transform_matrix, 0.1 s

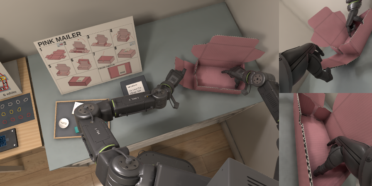R 623 -152 810, 0 0 -100, 61 79 0, 62, tips 13 -11 103, 12 89 103, 5 37 62, -9 33 56, -18 33 50. L 537 101 880, 46 -14 -88, -81 35 -48, 27, tips 12 -12 91, 13 -66 91, 5 -36 63, -8 -33 55, -18 -33 50. Base. Camera 110 186 1888, 29 7 -95, 26 -97 0
right matrix: -0.791 0.611 0.004 0.623 0.611 0.791 0.000 -0.152 -0.003 0.003 -1.000 0.810; gripper: 0.062; thumb: 0.013 -0.011 0.103; index: 0.012 0.089 0.103; middle: 0.005 0.037 0.062; ring: -0.009 0.033 0.056; little: -0.018 0.033 0.050
left matrix: -0.371 -0.808 0.458 0.537 -0.928 0.346 -0.141 0.101 -0.044 -0.477 -0.878 0.880; gripper: 0.027; thumb: 0.012 -0.012 0.091; index: 0.013 -0.066 0.091; middle: 0.005 -0.036 0.063; ring: -0.008 -0.033 0.055; little: -0.018 -0.033 0.050
base: 0.000 0.000 0.000

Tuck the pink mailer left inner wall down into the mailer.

right matrix: -0.799 0.601 -0.001 0.619 0.601 0.799 0.000 -0.154 0.001 -0.001 -1.000 0.795; gripper: 0.047; thumb: 0.010 0.001 0.105; index: 0.017 0.075 0.107; middle: 0.005 0.037 0.063; ring: -0.008 0.034 0.056; little: -0.018 0.032 0.050
left matrix: -0.371 -0.808 0.457 0.546 -0.927 0.346 -0.142 0.066 -0.044 -0.477 -0.878 0.913; gripper: 0.026; thumb: 0.011 -0.014 0.090; middle: 0.005 -0.037 0.063
